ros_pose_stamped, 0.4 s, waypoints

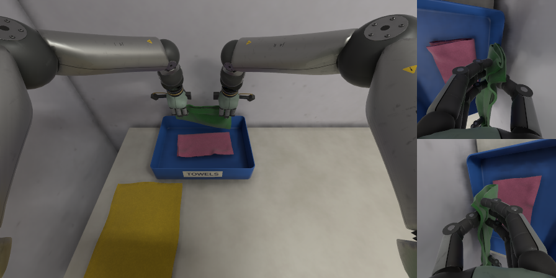R 721 -77 191, 37 -1 -93, -93 2 -37, 6, tips 0 -12 144, 23 -1 144, 0 12 148, -23 3 146. L 725 117 191, 36 0 -93, 93 -2 36, 7, tips 0 18 145, 23 2 146, 0 -7 147, -23 1 145. Base. Head 0 48. Camera 136 0 667, 67 0 -75, 0 -100 0
right_pose: {position: {x: 0.7215, y: -0.0774, z: 0.1915}, orientation: {x: -0.687, y: 0.702, z: -0.133, w: 0.130}}
right_gripper: {position: 0.0065}
right_thumb: {thumb_x: 0.0000, thumb_y: -0.0124, thumb_z: 0.1437}
right_index: {index_x: 0.0230, index_y: -0.0011, index_z: 0.1444}
right_middle: {middle_x: 0.0000, middle_y: 0.0118, middle_z: 0.1480}
right_ring: {ring_x: -0.0230, ring_y: 0.0026, ring_z: 0.1464}
left_pose: {position: {x: 0.7254, y: 0.1172, z: 0.1907}, orientation: {x: 0.704, y: 0.686, z: 0.130, w: 0.130}}
left_gripper: {position: 0.0073}
left_thumb: {thumb_x: 0.0000, thumb_y: 0.0177, thumb_z: 0.1446}
left_index: {index_x: 0.0230, index_y: 0.0018, index_z: 0.1458}
left_middle: {middle_x: 0.0000, middle_y: -0.0073, middle_z: 0.1473}
left_ring: {ring_x: -0.0230, ring_y: 0.0014, ring_z: 0.1454}
base: {forward: 0.0000, left: 0.0000, turn_left: 0.000}
head: {pan: -0.002, tilt: 0.837}

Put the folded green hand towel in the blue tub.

right_pose: {position: {x: 0.7367, y: -0.0774, z: 0.1413}, orientation: {x: -0.687, y: 0.701, z: -0.137, w: 0.134}}
right_gripper: {position: 0.0006}
right_thumb: {thumb_x: 0.0000, thumb_y: -0.0031, thumb_z: 0.1399}
right_index: {index_x: 0.0230, index_y: -0.0026, index_z: 0.1438}
right_middle: {middle_x: 0.0000, middle_y: 0.0025, middle_z: 0.1442}
right_ring: {ring_x: -0.0230, ring_y: -0.0031, ring_z: 0.1441}
left_pose: {position: {x: 0.7432, y: 0.1169, z: 0.1409}, orientation: {x: 0.702, y: 0.686, z: 0.134, w: 0.135}}
left_gripper: {position: 0.0006}
left_thumb: {thumb_x: 0.0000, thumb_y: 0.0049, thumb_z: 0.1396}
left_index: {index_x: 0.0230, index_y: 0.0067, index_z: 0.1434}
left_middle: {middle_x: 0.0000, middle_y: 0.0018, middle_z: 0.1434}
left_ring: {ring_x: -0.0230, ring_y: 0.0057, ring_z: 0.1439}
base: {forward: 0.0005, left: 0.0002, turn_left: 0.000}
head: {pan: -0.002, tilt: 0.843}
